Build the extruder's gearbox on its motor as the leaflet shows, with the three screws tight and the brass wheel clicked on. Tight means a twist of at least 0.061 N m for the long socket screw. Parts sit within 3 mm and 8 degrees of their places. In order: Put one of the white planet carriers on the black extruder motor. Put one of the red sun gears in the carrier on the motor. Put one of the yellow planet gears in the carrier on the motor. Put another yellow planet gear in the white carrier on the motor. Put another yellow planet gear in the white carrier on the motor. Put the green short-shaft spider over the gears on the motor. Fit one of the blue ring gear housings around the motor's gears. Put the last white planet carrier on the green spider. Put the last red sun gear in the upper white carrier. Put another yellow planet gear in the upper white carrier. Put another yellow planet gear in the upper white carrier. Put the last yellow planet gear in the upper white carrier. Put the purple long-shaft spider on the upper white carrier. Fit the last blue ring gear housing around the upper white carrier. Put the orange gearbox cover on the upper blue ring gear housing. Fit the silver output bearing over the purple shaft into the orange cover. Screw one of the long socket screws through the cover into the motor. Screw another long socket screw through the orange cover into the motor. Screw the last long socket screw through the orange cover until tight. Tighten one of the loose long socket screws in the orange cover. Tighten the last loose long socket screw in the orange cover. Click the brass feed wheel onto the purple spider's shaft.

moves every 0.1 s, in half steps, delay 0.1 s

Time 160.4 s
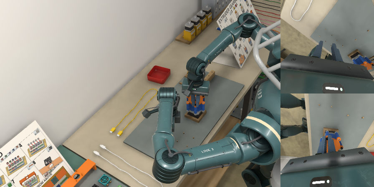C542 R534769518501600500408501538007e592700563 L502765473500600499512501599029e499709398

R499500503500530500500
R500500500
R500500500500492500500
R500500500500450500500
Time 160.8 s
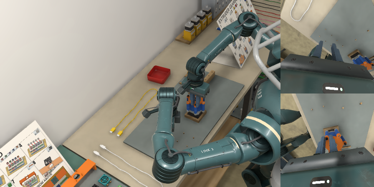C542 R534769518501600500419501558014e592698562 L502765473500600499512501599029e499709398

R502500499500404500500
R502500499500380500500
R502500499500376500500
R499500498500376500500
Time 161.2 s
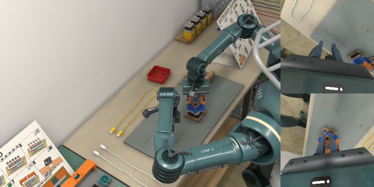C542 R534769518501600500400501495014e592701563 L502765473500600499512501599029e499709398

R500500500500374500500
R500500500500374500500
R503500501500376500500
R500500500500376500500
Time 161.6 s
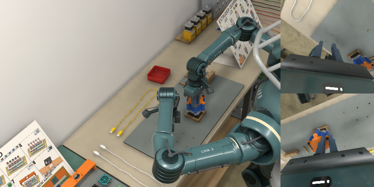C542 R534769518501600500442500418014e592706565 L502765473500600499512501599029e499709398

R501500502500376500500
R500500500499374498500
R500500500500376500500e498508501
R500500500500376500500
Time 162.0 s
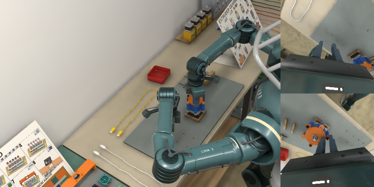C542 R534769518501600500528500404014e592709566 L502765473500600499512501599029e499709398

R501500502500376500500
R499500503499374498500
R498500501500376500500
R499500498500374500500
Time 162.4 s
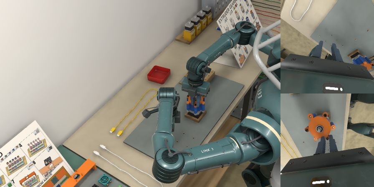C542 R534769518501600500592499461014e591711566 L502765473500600499512501599029e499709398

R500500500500374500500
R498500501499376498500
R500500500499376498500
R499500498500374500500
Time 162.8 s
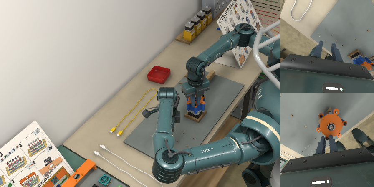C542 R534769518501600500588499548014e591714566 L502765473500600499512501599029e499709398

R499500498500376500500
R500500500500376500500
R500500500499376498500
R500500500499374498500
